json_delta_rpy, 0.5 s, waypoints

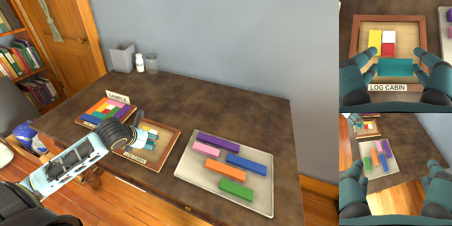R 535 -284 344, 32 73 -60, 94 -30 14, 112, tips 19 -66 131, 19 66 131, -19 66 131, -19 -66 131. L 452 297 78, 62 1 -78, 2 -100 0, 64, tips 19 40 131, 19 -40 131, -19 -41 131, -19 41 131. Base. Camera 127 36 582, 66 32 -67, 44 -90 0

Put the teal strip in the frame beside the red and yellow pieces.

{"right": {"position": {"x": 0.3, "y": 0.1, "z": -0.1}}, "left": {"position": {"x": 0.0, "y": 0.8, "z": 0.2}, "rotation": {"roll": -0.1, "pitch": 0.1, "yaw": 0.1}, "grip": 0.57, "thumb": {"thumb_x": 0.0, "thumb_y": 0.2, "thumb_z": 0.0}, "index": {"index_x": 0.0, "index_y": -0.7, "index_z": 0.1}, "middle": {"middle_x": 0.0, "middle_y": 15.0, "middle_z": -1.0}, "ring": {"ring_x": 0.0, "ring_y": -15.0, "ring_z": -1.0}}, "base": {"forward": 3.1, "left": 21.3, "turn_left": 0.0}}
